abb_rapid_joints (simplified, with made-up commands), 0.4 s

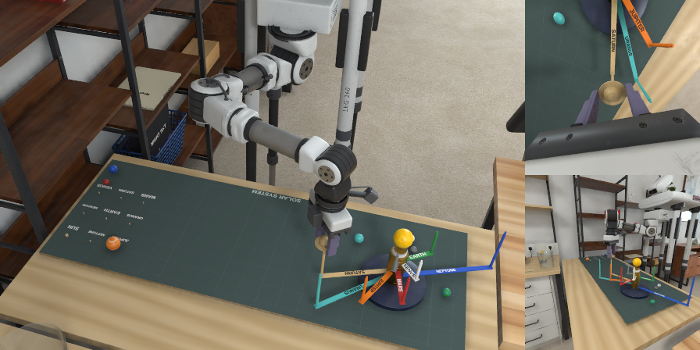R joints 24 100 -88 93 -80 92 -58, 737 213 180, 0 0 -100, 80 60 0, 45. Torso joints 640. Base. Camera 1542 305 1086, -72 -21 -66, -29 96 0
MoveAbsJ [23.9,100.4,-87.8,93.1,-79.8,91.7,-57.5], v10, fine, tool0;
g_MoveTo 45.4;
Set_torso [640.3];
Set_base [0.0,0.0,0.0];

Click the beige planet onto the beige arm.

MoveAbsJ [23.8,99.5,-88.8,93.3,-80.7,90.9,-57.5], v20, fine, tool0;
g_MoveTo 35.4;
Set_base [0.0,0.1,0.0];
